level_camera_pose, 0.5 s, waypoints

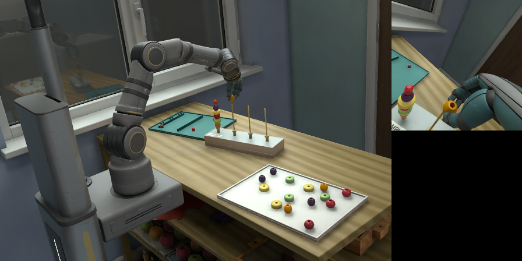R 77 534 1653, -24 95 20, 65 0 76, 15, tips 13 23 104, 21 51 105, 6 51 105. Base. Camera 746, -5 37 93, 99 12 0
R519634663476595520565500576015t500500500i500500500m500500500 B500500500

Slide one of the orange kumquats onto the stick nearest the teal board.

R519651665476595520564500577001t502515496i499493498m499493497
